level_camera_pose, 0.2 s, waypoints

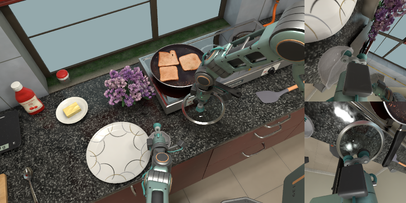R 149 774 524, 1 100 4, 38 -4 93, 0. L -32 867 458, -8 39 92, -3 -92 39, 0. Camera 958, -5 82 57, 100 6 0
R537694381501600504538496593000 L492717365492539592497408539000

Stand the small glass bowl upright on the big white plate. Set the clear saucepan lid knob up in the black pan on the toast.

R531686389500600502538499593000 L484716365491536593496407536000
